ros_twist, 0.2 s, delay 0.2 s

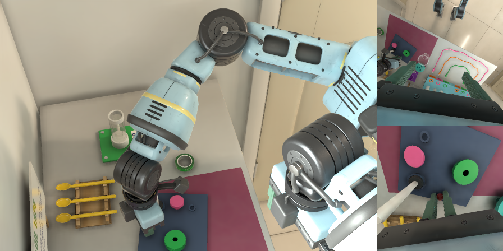R 579 -302 20, 0 2 -100, -6 100 2, 15. L 432 -17 367, 0 0 -100, 0 100 0, 110. Base. Camera 724 257 1087, -25 -57 -78, -91 41 -1

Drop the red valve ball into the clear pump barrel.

right_twist: {linear: {x: -0.001, y: -0.002, z: 0.049}, angular: {x: -0.02, y: -0.03, z: 0.00}}
right_gripper: {position: 0.008}
left_twist: {linear: {x: 0.000, y: 0.000, z: 0.000}, angular: {x: 0.00, y: 0.00, z: 0.00}}
left_gripper: {position: 0.110}
cmd_vel: {linear: {x: 0.000, y: 0.000}, angular: {z: 0.00}}
